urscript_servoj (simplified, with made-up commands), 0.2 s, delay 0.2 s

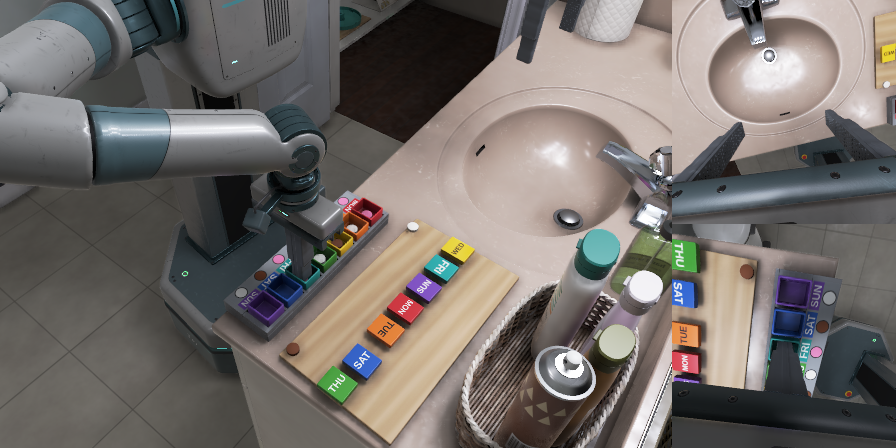R joints 114 48 -121 125 -84 70 -24, 492 -244 40, 0 0 -100, -99 -10 0, 0. L joints 114 49 -91 106 110 -102 58, 550 282 244, 0 0 -100, 0 -100 0, 128. Torso joints 584. Camera 899 -579 726, -47 48 -74, 71 70 0
right: servoj([1.9895, 0.8337, -2.1160, 2.1863, -1.4680, 1.2244, -0.4150])
right: rq_move(255)
left: servoj([1.9934, 0.8625, -1.5935, 1.8447, 1.9186, -1.7800, 1.0169])
left: rq_move(0)
set_torso([0.584])

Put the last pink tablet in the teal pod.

right: servoj([1.9856, 0.8253, -2.1129, 2.1871, -1.4696, 1.2223, -0.4046])
left: servoj([1.9932, 0.8620, -1.5936, 1.8435, 1.9186, -1.7802, 1.0162])
